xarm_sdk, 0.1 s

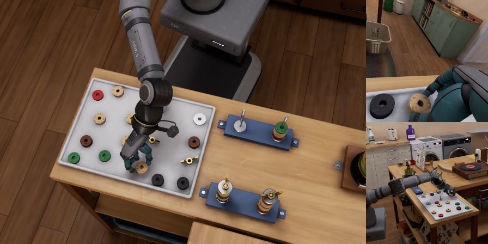R 669 118 35, 20 32 -93, 84 -53 0, 16, tips 13 19 104, 13 59 105, 5 37 57. Base. Camera 920 394 1107, -35 -20 -92, -45 89 -2
arm.set_servo_cartesian([669.5, 118.0, 34.8, -180.0, -21.9, 57.7])
arm.set_gripper_position(173)
arm.move_thumb(12.7, 18.8, 104.1)
arm.move_index(13.0, 58.7, 105.4)
arm.move_middle(5.5, 36.8, 56.9)
base.move(0.0, 0.0, 0.0)

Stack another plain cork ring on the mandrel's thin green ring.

arm.set_servo_cartesian([638.9, 152.5, 64.5, -180.0, -21.9, 57.7])
arm.set_gripper_position(19)
arm.move_thumb(12.9, 24.0, 103.5)
arm.move_index(13.5, 53.6, 104.1)
arm.move_middle(5.5, 36.8, 57.2)
base.move(0.0, -0.1, 0.0)
